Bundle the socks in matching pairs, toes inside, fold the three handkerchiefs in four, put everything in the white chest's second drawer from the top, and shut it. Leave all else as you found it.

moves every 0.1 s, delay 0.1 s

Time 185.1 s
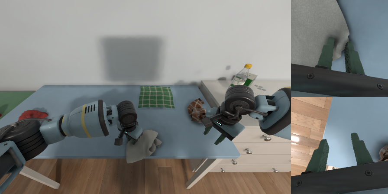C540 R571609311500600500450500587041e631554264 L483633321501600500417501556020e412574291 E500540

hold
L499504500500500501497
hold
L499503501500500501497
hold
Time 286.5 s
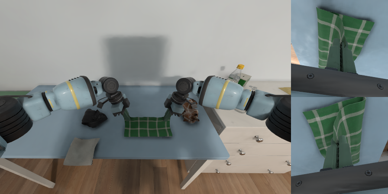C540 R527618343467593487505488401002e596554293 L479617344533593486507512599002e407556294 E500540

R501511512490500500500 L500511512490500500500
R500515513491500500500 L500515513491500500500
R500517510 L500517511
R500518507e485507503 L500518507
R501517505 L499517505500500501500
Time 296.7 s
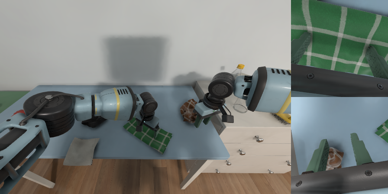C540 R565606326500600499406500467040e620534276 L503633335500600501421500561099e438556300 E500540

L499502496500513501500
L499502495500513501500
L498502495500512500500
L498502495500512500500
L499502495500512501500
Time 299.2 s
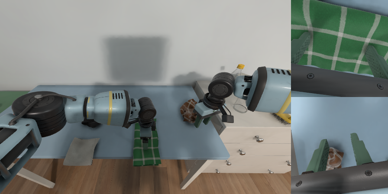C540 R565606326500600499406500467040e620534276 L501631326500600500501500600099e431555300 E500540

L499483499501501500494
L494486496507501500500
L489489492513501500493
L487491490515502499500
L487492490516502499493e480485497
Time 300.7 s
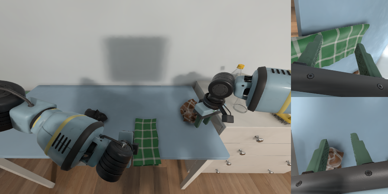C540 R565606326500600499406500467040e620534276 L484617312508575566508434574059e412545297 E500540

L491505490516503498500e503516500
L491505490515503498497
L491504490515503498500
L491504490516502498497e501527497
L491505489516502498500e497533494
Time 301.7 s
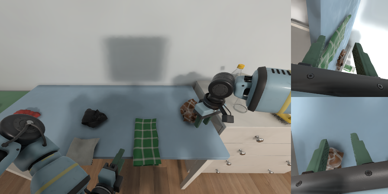C540 R565606326500600499406500467040e620534276 L476624300527527593507404526050e409570292 E500540

L501520490508508498500e491526484
L506523496e494525485
L516515500e501522488
L524505501e506520492
L528501501e510519493
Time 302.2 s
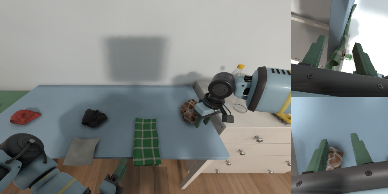C540 R565606327500600500406500467040e620534276 L480633297535517592506401516050e405584284 E500540

L528500501e511519493
L528499501e511518492
L527500501e512519491
L528500501e513518491
L526500501e513517491
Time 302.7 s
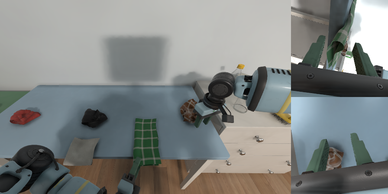C540 R565606326500600499406500467040e620534276 L495633298535517592507402516050e411594280 E500540

L516500500e509511494
L505500500
hold
hold
L501500502500500500495
L502500505500500500490
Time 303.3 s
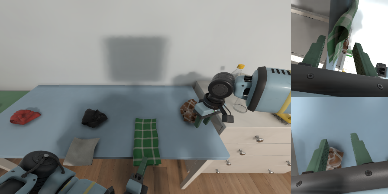C540 R565606326500600499406500467040e620534276 L500633298535517592506402516050e415598278 E500540

L503500506
L503500505
L502499503
hold
L500500500
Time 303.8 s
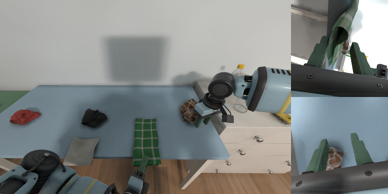C540 R565606326500600499406500467040e620534276 L502633300535517592507402516040e415598278 E500540

L500501500500499499460
hold
L500500500500500500500
hold
hold
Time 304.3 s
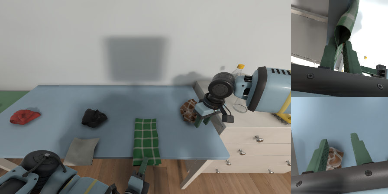C540 R565606326500600499406500467040e620534276 L502633300535517592506401516008e415598278 E500540

hold
hold
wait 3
L500492502496500500500
L499485504492500500500
L500481506490500500500
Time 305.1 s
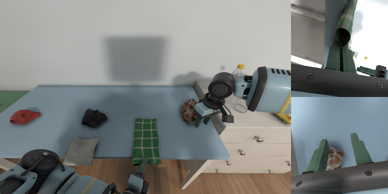C540 R565606326500600499406500467040e620534276 L501631301535521591506402520002e415597278 E500540

L500483505490500500500e494485509
L500485505490500500500
L500488506490500500500
L500490507489500500500
L500490508490500500500
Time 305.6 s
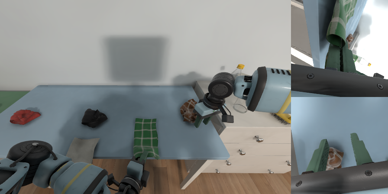C540 R565606326500600499406500467040e620534276 L501623304535537586506408538002e411590282 E500540

L500491508490500500500
L500492509490500500500
L499492510490500500500
L500492510490500500500
L500493510489500500500
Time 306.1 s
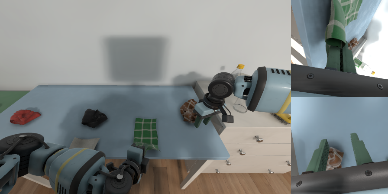C540 R565606326500600499406500467040e620534276 L501618309535553577506416554002e408583285 E500540

L500493511490500500500e497483507
L499494511490500500500
L499494511490500500500
L500494511490500500500
L500495512490500500500
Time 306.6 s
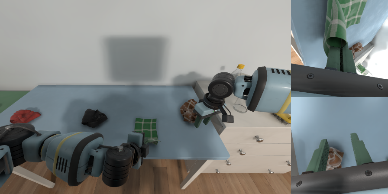C540 R565606326500600499406500467040e620534276 L501615314535566566506428569002e406575288 E500540

L500496512490500500500
L500496512489500500500
L499496512489500500500
L499497513490500500500
L500498513491500500500
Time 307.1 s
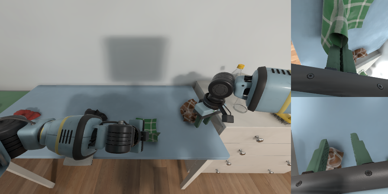C540 R565606326500600499406500467040e620534276 L501612321535578552506443582002e405569290 E500540

L500498512490500500500
L500498512490500500500
L500499513490500500500
L500500513490500500500
L500500512490500500500
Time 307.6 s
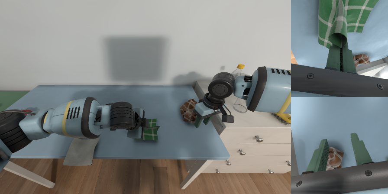C540 R565606326500600499406500467040e620534276 L501612328535586537506459591002e406565292 E500540

L499500512490500500500
L499501512490500500500
L500502512490500500500
L500503512490500500500
L499503512490499500500
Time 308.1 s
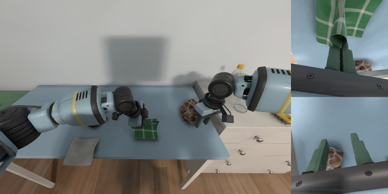C540 R565606326500600499406500467040e620534276 L501612334535592520506477597002e410563294 E500540

L499504511490499500500
L500505510490500500500
L500505510490500500500
L500505510490500500500
L500505510491500500500
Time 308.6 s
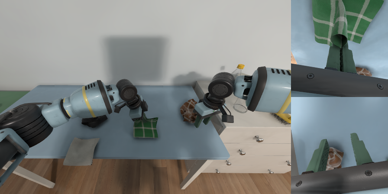C540 R565606326500600499406500467040e620534276 L501614340535594502506495600002e416564296 E500540

L500506510491500500500e517498504
L499507510490500500500
L499510512491500500500
L500515512492500500500
L500517510495500500500
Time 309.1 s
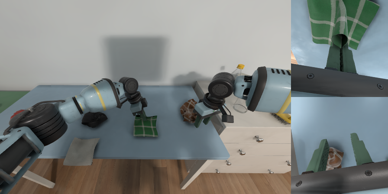C540 R565606326500600499406500467040e620534276 L501619346535593486506513599002e427565298 E500540

L500517507
L499517505
L499517504
L500510503
hold
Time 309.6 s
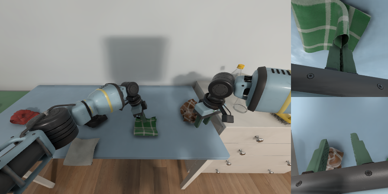C540 R565606326500600499406500467040e620534276 L501628349535592483506516599002e434568297 E500540

L500500501
hold
hold
L500500502501499503510
L500500504502499506518
L501499505503499506500
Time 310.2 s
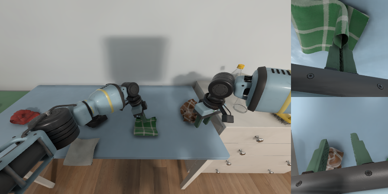C540 R565606326500600499406500467040e620534276 L501628350534593484505515599009e436568297 E500540

L500499506503499506510
L500499506503498506500
L500500506503499507510
L500500505503499507500
L500499506504499506500
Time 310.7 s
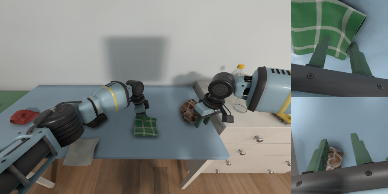C540 R565606326500600499406500467040e620534276 L501628352523597490502510599040e441565298 E500540

L500500509506499505500
L500502512508499504500
L500502513509499503500
L500502513509499503500
L499502514510498503500
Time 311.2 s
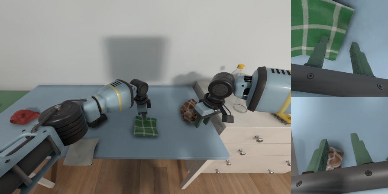C540 R565606326500600499406500467040e620534276 L501628358514599502499499600040e444564298 E500540

L499500513509498503500
L499493506505499502500e497492502
L499486499502500501500
L498483496
L498484493499500500500
